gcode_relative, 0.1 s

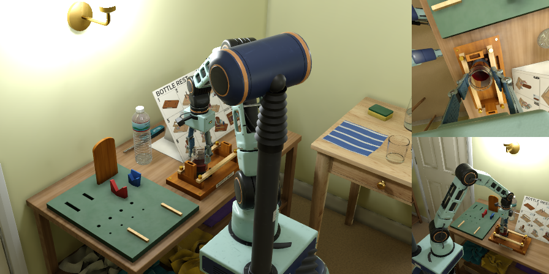R 426 -240 899, 0 1 -100, 100 1 0, 60. Base. Camera -569 975 1964, 53 -66 -53, -78 -62 0

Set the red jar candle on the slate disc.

G91 G1 X-0.2 Y-0.1 Z-6.0 A0.0 B0.0 C0.0 S50.7
